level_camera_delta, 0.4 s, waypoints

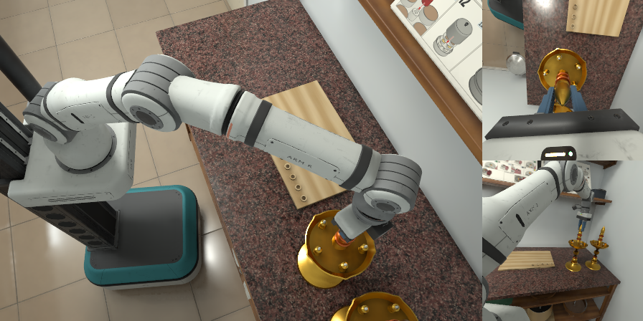R 207 719 210, 0 100 0, 85 0 53, 30. Base. Camera 1060, -2 89 45, 100 2 0

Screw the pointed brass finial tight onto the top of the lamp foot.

R499500501499604501489 B500500500
